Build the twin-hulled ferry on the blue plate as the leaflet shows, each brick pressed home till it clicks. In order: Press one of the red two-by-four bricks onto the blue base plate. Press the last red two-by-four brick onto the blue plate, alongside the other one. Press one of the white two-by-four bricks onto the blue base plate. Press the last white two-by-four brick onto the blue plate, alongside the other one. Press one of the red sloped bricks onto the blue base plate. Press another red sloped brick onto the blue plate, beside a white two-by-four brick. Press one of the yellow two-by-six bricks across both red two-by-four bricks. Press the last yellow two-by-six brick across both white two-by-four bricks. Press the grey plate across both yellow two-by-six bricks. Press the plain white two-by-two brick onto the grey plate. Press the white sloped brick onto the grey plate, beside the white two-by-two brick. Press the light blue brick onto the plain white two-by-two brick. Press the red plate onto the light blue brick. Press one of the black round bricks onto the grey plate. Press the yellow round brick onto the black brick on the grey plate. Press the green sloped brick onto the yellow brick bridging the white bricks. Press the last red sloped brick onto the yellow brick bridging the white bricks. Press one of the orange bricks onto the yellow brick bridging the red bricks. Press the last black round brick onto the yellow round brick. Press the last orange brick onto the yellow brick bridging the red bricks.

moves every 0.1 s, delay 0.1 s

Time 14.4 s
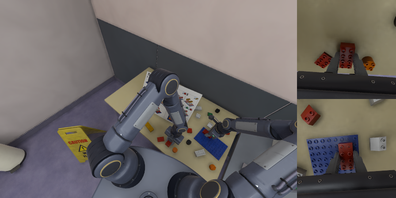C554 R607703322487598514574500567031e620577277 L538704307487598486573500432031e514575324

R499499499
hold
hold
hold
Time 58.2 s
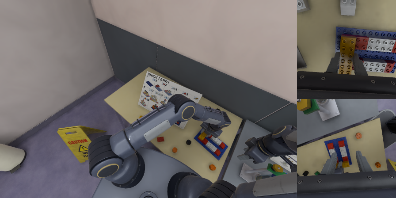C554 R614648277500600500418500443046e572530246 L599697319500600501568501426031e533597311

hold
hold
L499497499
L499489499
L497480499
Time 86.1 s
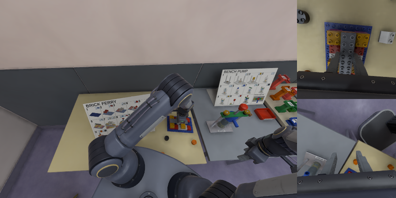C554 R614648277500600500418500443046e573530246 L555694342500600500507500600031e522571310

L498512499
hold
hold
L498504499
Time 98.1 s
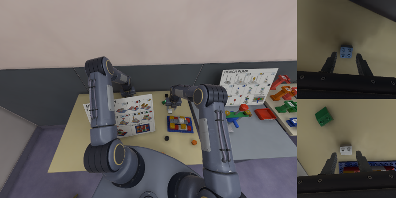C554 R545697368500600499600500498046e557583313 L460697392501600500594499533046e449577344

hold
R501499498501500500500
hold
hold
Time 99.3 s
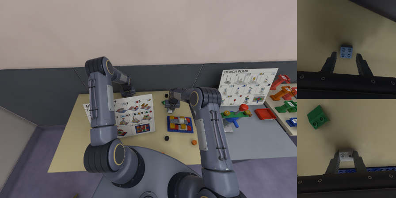C554 R545704369500600500600500497031e556589315 L460697392501600500594499533046e449577344

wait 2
R501491498500497500500
R502481497500493500500
R504472495500484500500
R507469491500476500500
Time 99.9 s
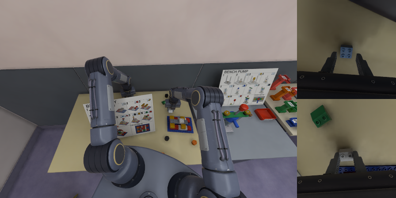C554 R545701368500600500600500502031e557586314 L460697392501600500594499533046e449577344

R511470486500472500500
R515473481500471500500
R518477477500471500500
R519482475499471500500
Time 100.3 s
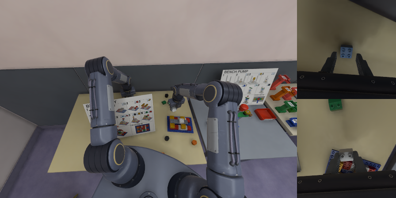C554 R550688363500600500591500541031e564574308 L460697392501600500594499533046e449577344

R521486473499470500500
R522489473500470500500
R522491473500471500500
R522493472499471500500
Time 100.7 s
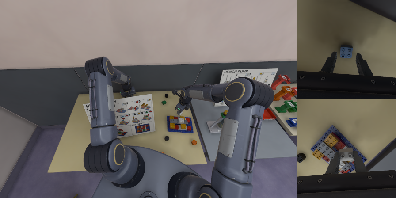C554 R559682352500600500564500577031e575565301 L460697392501600500594499533046e449577344

R520499474500471500500
R518505477500471500500
R512509484500475500500
R506510493500481500500
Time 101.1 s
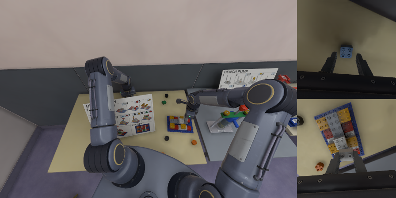C554 R568681341500600500524500597031e586562295 L460697392501600500594499533046e449577344

R501506497500490500500
R500502499500497500500
hold
hold
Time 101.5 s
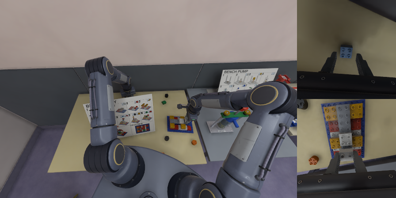C554 R569684340500600500507500600031e588564295 L460697392501600500594499533046e449577344

R500509499 L500506499500501501500
R499518500 L500513500
R499515500 L500515500
R498506500 L500512499500500500475
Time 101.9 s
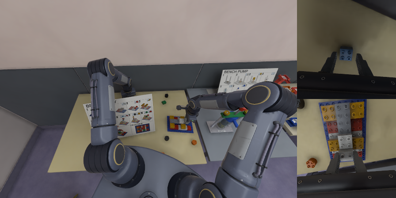C554 R569689340500600500507500600031e588566297 L459701392500600500595500532046e450579345

R499501499 L500507499
L500502499
R500501498
R500502499
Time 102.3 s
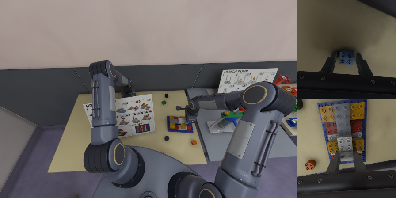C554 R568690340500600500507500600031e587567298 L459704392500600500595500532039e450582346

R501503499
R501503499
R500505499
R500508499
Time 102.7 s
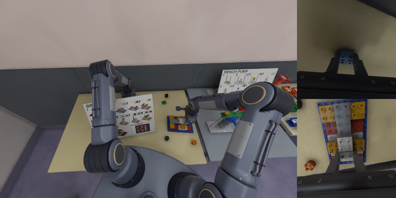C554 R568691340500600500507500600031e587568299 L459704392500600500595500532031e450582346

R500509499
R501510499
hold
hold
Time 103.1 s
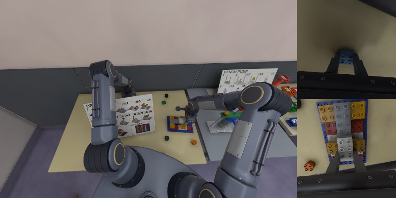C554 R569692341500600500507500600031e587569300 L460704393500600500595500532031e450583347

hold
R501505499
R500501499500500500510
R500500499
hold
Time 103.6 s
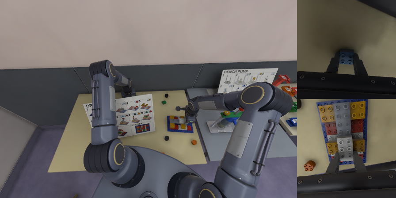C554 R568691340500600500507500600031e587569299 L459704393500600500595500532031e450582346

hold
hold
R501499499
R501497499 L501498499
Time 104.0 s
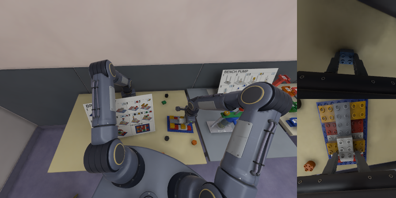C554 R568692340500600500507500600041e587569299 L459704392500600500595500532031e450582346

R500489498 L504489499500498500500
R500480497 L510478498500496500500
R502470492500502500500 L525474497501492500500
R504464485500505500505 L540477496500488501500
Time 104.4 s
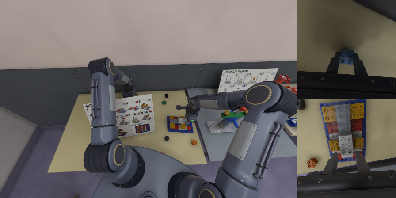C554 R569686339501600500507500600041e588565297 L463698392500600500593500536031e451579345

R507462476500509500500 L551483495500486501500
R508464469500511500500 L555488495500486500500
R509466465500511500500 L555491495500486500500
R509467464500511501500 L554492496500486500500
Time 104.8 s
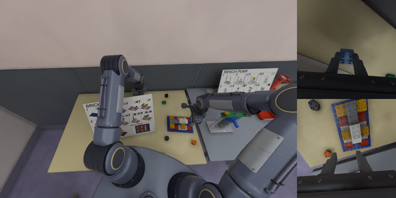C554 R571670329501600500520500598046e589552283 L485691391499600500584501555031e466573343

R509467463500512501500 L556492495500486500500
R509469465499512500500 L555492494501486499500e533503494
R508472468499511500500 L553492489501486499500e531501491
R506475472500511500500 L552491483500486499500
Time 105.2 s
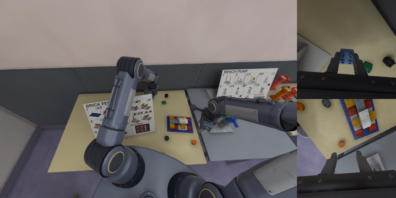C554 R575656314500600500538500593046e590541264 L509688389500600500570500572031e482573341

R504482480500509500500 L548491476500486500500
R503488487499507500500 L545491468500486500500
R501495493499504500500 L540492463500486500500
R500498497 L536492459500486500500
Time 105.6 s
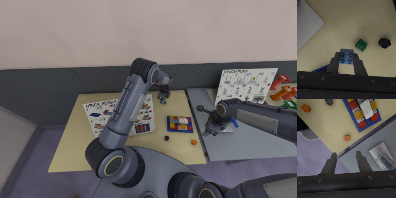C554 R577649306500600500549500587046e588536250 L530684378500600500553500585031e496571333

L533492457500486500500
L534491455500486499500
L533491456499486500500
R499500500 L533492457499486500500
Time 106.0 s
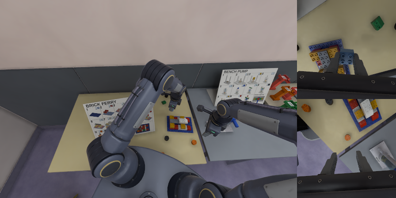C554 R577648306500600500549500587046e588536250 L545681359500600500534500594031e508565321

L532497458500486500500
L528501463500486500500
L518505476500489500500
L510509486500491499500
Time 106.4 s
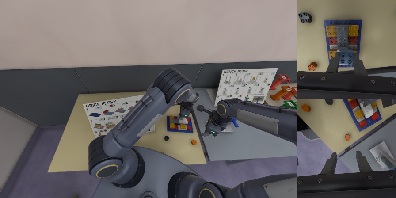C554 R577649306500600500549500587046e588536250 L559680343500600500514501599031e518564309

L503507494500495499500
L500502498
hold
hold
L499499500500500500500
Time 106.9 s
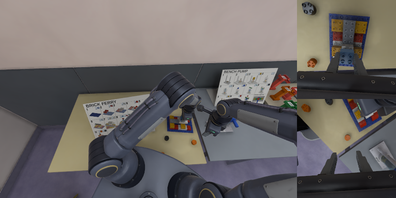C554 R577649306500600500549500587046e588536250 L561683341500600500507500600031e521566306

hold
hold
R498499500
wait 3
L498503500
L498507501500499500500
L498506500
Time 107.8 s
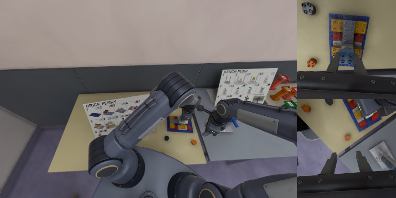C554 R577649306500600500549500587046e588536250 L561683341500600499507500600031e521566306

L498503500
L499502499
L499503499
L499505499
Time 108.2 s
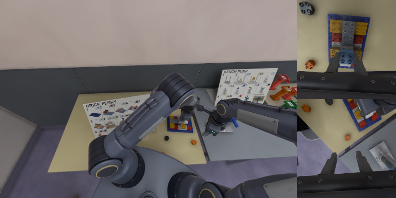C554 R577649306500600500549500587046e588536250 L560686341500600499506501600031e522568307

L499508499
L499510499
L499509499
L499510499
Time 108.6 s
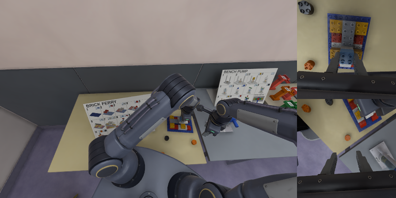C554 R577649307500600500549500587046e588536251 L561687342500600500506500600031e523569308

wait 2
L499505499
L499500499500500499510
L499499499e497498503
Le498499503
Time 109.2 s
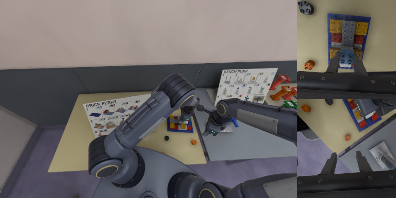C554 R577649307500600500549500587046e588536251 L560686341500600500506500600031e522568307

hold
hold
hold
L499497500
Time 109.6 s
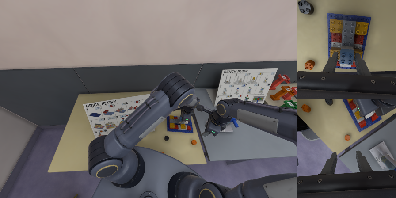C554 R577649306500600500549500587046e588536250 L560687341501600500506500600041e522568308

L499489500
L497480499500501500500
L488480495500507500500
L476487491500513500505
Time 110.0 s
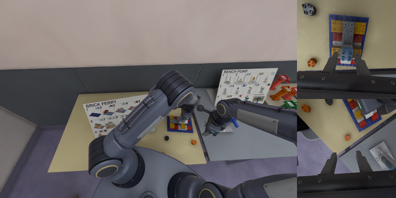C554 R577649306500600500549500587046e588536250 L559681341501600500508500600041e520565307

L463498487501518500500
L454507484501522500500
L451512483500523501500
L450515483500523501500
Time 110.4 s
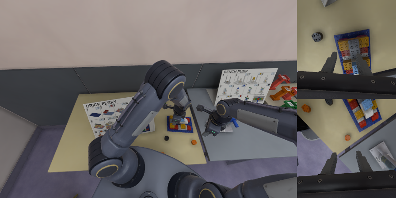C554 R577649306500600500549500587046e588536250 L543681335501600500537499593046e512557307

L455514484500522500500
L460512485500522500500
L470509489500519500500
L480506493500515501500
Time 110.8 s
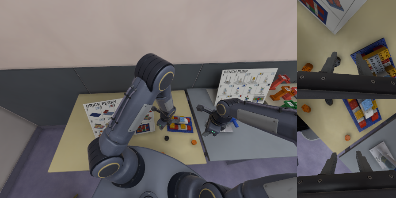C554 R577649306500600500549500587046e588536250 L525687328501600500566499575046e505554312

L491502496500508501500
hold
L499500500
L499500500
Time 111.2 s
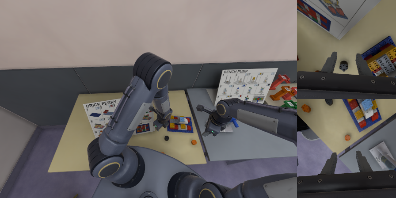C554 R577649306500600500549500587046e588536251 L521688327500600500573500568046e503554314

hold
R499499499
L498500500
L497500500
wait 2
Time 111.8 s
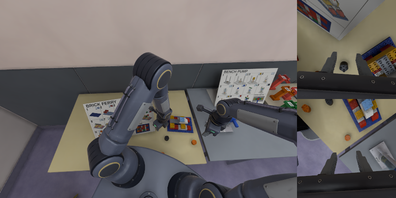C554 R577649306500600500549500587046e588536250 L521689327500600500573500568046e503555314

hold
B496498501
B486491504
B473482508
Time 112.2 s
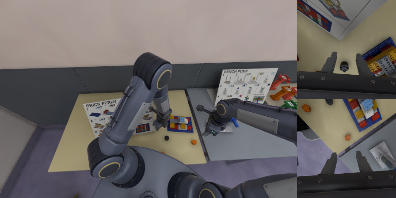C554 R577649306500600500549500587046e588536250 L521689327500600500573500568046e503555314

B465477511
B465478510
B475484507
B488492504
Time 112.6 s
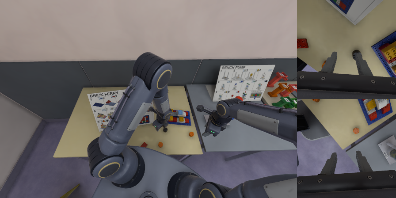C553 R577648307500600500549500587046e588536253 L520688328500600501573500568046e503554317

B492493506
B483486512
B471476519
B463469524
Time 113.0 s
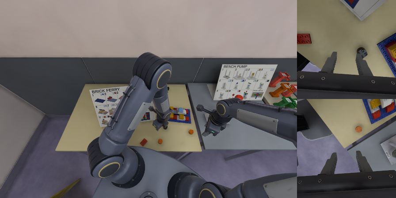C554 R577649305500600499549501587046e588536250 L521689326500600500573500568046e503555314

B461468526
B465471523
B475479517
B487489510
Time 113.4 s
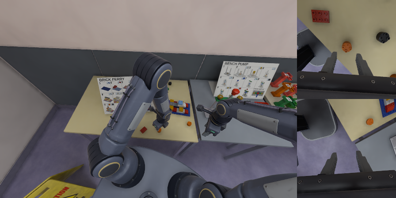C553 R577648307500600500549500587046e588536253 L521688328500600501573500568046e503555317

hold
hold
hold
hold
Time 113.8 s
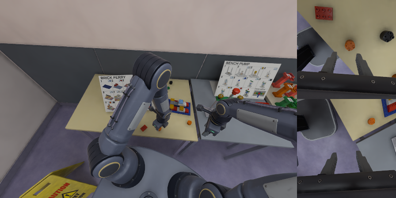C554 R577649306500600500549500587046e588536250 L520689327500600500573500568046e503555314

hold
hold
hold
L498500500500502500500
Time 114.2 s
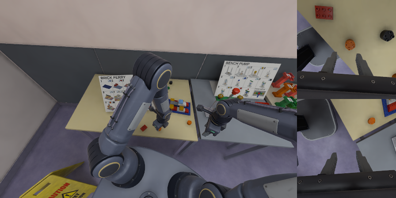C554 R577649306500600500549500587046e588536250 L521689327500600500573500568046e503555314

L491501500500509500500
L484502501500518500500
L479503502500526500500
L477503503500530500500
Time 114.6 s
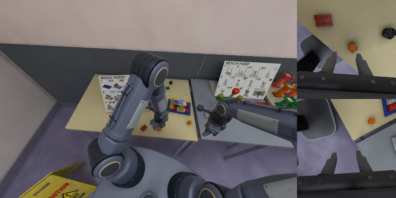C554 R577649306500600500549500587046e588536250 L516689328500600500585500553046e501555316

L477503503500532500500
L477504502500533500500
L477504502500533500500
L476504503500532500500
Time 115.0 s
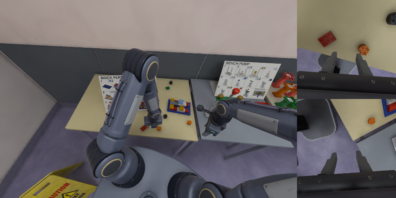C554 R577649306500600500549500587046e588536250 L506691329500600500600500507046e494555322

L477504503500532500500
L477505502500532500500
L478506502500532500500
L479507502500531500500
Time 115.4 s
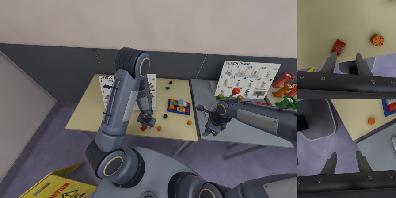C554 R577649306500600500549500587046e588536250 L496694330500600500591500458046e488557327

L483508502500527500500
L488508501500520501500
L494505500500512501500
hold
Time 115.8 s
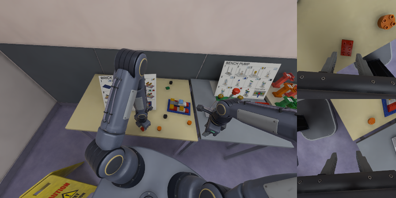C554 R577649306500600500549500587046e589536250 L490697331500600500570500428046e486560330

hold
L500506499501499500500
L500514500
L500516500
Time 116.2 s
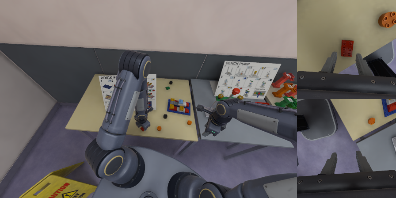C554 R577649306500600500549500587046e589536250 L490699331500600500569500428046e489561330

L500515499
L500511499
L499506499
L499503499e506504499
